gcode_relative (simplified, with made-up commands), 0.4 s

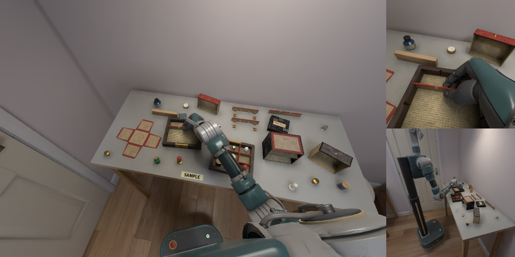R 560 -70 27, 23 50 -83, 90 -44 -2, 0, tips 15 39 125, 24 53 126, 6 56 125, -10 41 62, -21 40 56. Base. Camera 122 -17 667, 55 -11 -83, -20 -98 0

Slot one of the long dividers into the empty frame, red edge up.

G91 G1 X0.0 Y0.0 Z0.0 A0.0 B0.0 C0.0 S6.6
M100 (thumb) -0.1 -5.2 0.4
M100 (index) 0.1 5.0 0.2
M100 (middle) 0.2 5.7 1.1
